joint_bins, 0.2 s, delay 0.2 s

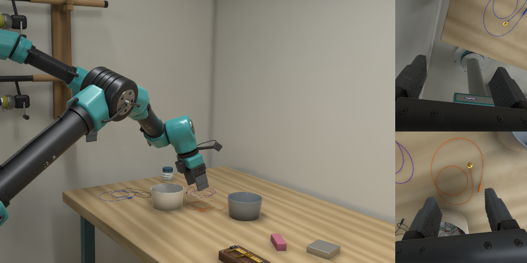R joints -16 55 74 -43 49 61, 812 -107 87, 30 -13 -95, -34 -94 2, 66. L joints -8 28 94 -22 63 19, 629 278 206, 0 0 -100, 0 -100 0, 94. Camera -269 -1138 521, 71 68 -17, 69 -72 3

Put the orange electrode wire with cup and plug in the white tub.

134 136 116 142 127 91 178 128 128 128 128 128 128 255
